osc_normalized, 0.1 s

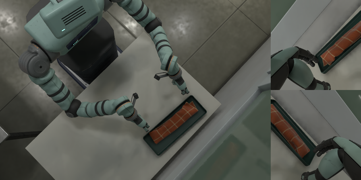R 594 -95 130, 8 -1 -100, 100 -3 8, 52, tips 13 7 104, 18 71 105, 3 72 105. L 609 161 128, 9 -1 -100, -100 3 -9, 52, tips 12 -6 105, 18 -71 105, 3 -71 105. Base. Camera 579 -125 1451, -9 9 -99, 72 70 0

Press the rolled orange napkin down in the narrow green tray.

done
